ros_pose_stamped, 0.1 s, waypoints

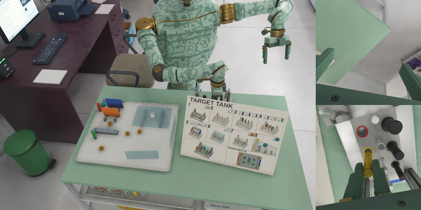R 508 26 102, 0 0 -100, -96 28 0, 15. L 428 378 231, 38 0 -92, 0 100 0, 110. Base. Camera 1342 -380 1056, -68 9 -73, 21 97 -8
right_pose: {position: {x: 0.5078, y: 0.0263, z: 0.1022}, orientation: {x: -0.600, y: 0.800, z: 0.001, w: 0.001}}
right_gripper: {position: 0.0146}
left_pose: {position: {x: 0.4282, y: 0.3784, z: 0.2309}, orientation: {x: -0.002, y: 0.981, z: -0.002, w: 0.196}}
left_gripper: {position: 0.1100}
base: {forward: 0.0000, left: 0.0000, turn_left: 0.000}

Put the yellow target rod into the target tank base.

right_pose: {position: {x: 0.5084, y: 0.0255, z: 0.0965}, orientation: {x: -0.600, y: 0.800, z: 0.002, w: 0.002}}
right_gripper: {position: 0.0000}
left_pose: {position: {x: 0.4283, y: 0.3778, z: 0.2307}, orientation: {x: 0.001, y: 0.981, z: -0.001, w: 0.193}}
base: {forward: -0.0001, left: -0.0005, turn_left: 0.000}
